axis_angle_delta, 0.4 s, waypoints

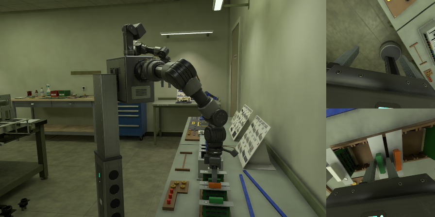R 155 -685 125, 0 0 -100, -62 -78 0, 28. L 521 361 478, 0 0 -100, 0 -100 0, 110. Base. Camera -549 -1491 605, 48 86 -15, 87 -49 -2

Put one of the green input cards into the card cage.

right position: 0.0 0.0 0.0; rotation: -0.37 -0.81 -0.46 0.1; gripper: 0.0
left position: 0.0 0.1 0.0
base: 0.0 0.0 0.0
